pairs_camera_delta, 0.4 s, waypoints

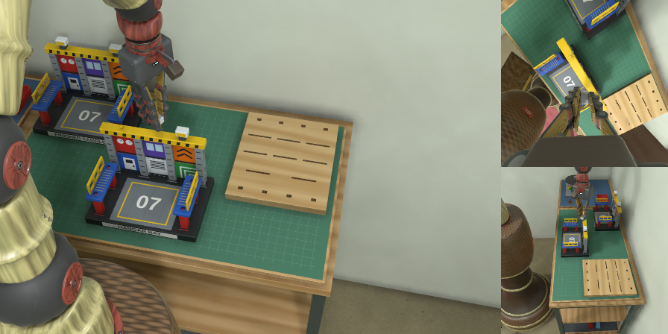R -190 -104 1196, 0 64 76, 66 -58 49, 16. Base. Camera 1094, 1 -65 -76

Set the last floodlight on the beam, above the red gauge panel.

position x=-53 y=-13 z=+15 rotation rx=+0.0 ry=-11.4 rz=-13.5 grip=-9 | base forward=+0 left=+0 turn_left=+0.0
